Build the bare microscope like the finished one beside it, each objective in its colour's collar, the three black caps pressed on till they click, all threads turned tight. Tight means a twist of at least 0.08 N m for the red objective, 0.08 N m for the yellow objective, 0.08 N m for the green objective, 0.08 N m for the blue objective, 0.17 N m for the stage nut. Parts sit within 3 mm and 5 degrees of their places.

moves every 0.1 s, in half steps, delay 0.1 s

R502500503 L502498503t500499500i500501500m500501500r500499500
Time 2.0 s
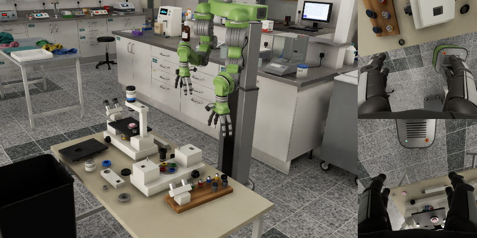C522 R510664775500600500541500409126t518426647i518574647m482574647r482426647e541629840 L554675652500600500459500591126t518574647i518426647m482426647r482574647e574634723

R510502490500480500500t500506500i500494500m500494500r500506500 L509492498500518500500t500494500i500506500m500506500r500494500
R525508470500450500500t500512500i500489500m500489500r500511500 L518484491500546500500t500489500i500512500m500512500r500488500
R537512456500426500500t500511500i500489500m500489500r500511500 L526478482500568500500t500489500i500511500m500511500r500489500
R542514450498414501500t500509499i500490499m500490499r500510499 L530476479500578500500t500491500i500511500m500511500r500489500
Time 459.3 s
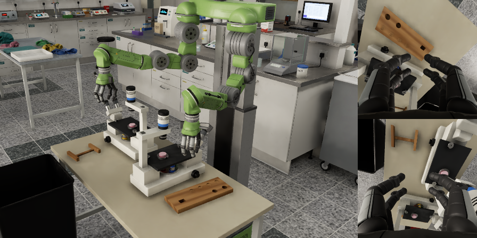C522 R404651689500600500557500582050t519467646i518533646m482533646r482467646e474603719 L514670580500600500462500407027t518521646i518478646m482478646r482522647e559627640

done
